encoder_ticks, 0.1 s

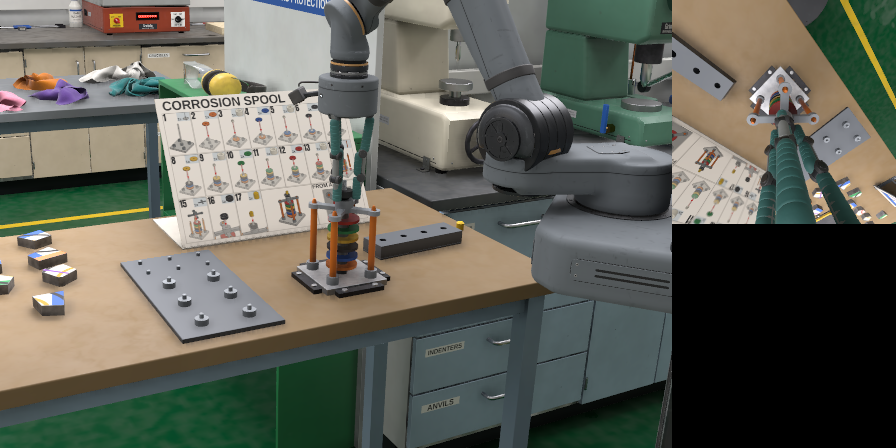R joints -30 54 24 105 -15 60 90, 520 -66 965, 0 1 -100, -76 66 0, 27. Torso joints 754. Camera -2 1298 1401, 35 -88 -32, -93 -37 3
1708,2666,2323,3237,1872,2729,3073,27,754

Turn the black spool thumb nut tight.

1681,2702,2336,3216,1867,2744,3356,21,754
